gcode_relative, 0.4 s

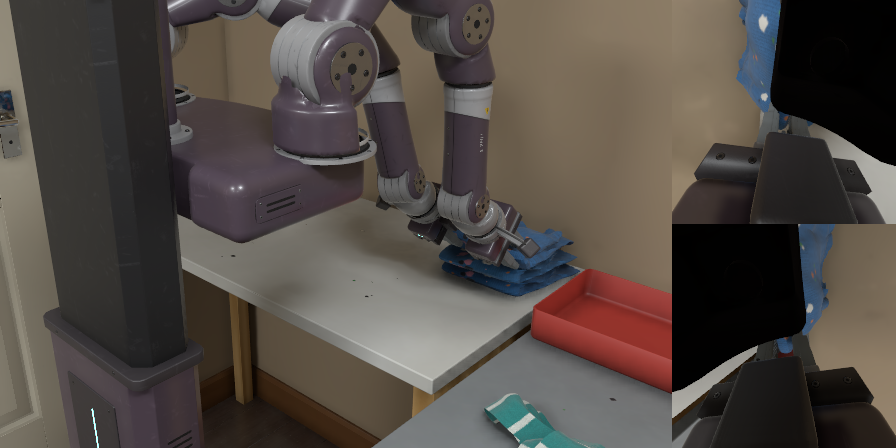R 482 -238 83, 76 0 -65, 65 0 76, 25. L 483 -118 85, 76 0 -65, -65 1 -76, 18. Base. Camera -576 -813 624, 67 63 -38, 69 -73 0

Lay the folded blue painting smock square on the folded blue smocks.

T1 G91 G1 X-0.6 Y-0.1 Z0.0 A0.1 B0.1 C0.0 S19.3
T2 G91 G1 X0.7 Y0.4 Z-0.1 A0.0 B0.0 C0.0 S12.5
